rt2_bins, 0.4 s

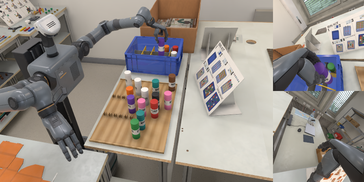R 481 -478 1229, -1 1 -100, 87 -49 -1, 96, tips 17 -13 122, 29 106 123, 6 107 125, -18 107 121. L 547 504 1165, 11 -14 -98, -75 -67 1, 36, tips 17 -19 124, 26 -72 125, 6 -71 125, -14 -43 57. Camera 957 -864 1895, -33 70 -63, 93 36 -8

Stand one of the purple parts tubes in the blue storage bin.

0 128 128 128 128 128 128 0 128 128 128 128 128 128 128 128 128 128 128 128 129 129 99 129 129 129 199 128 128 128 128 128 128 128 128 128 128 128 128
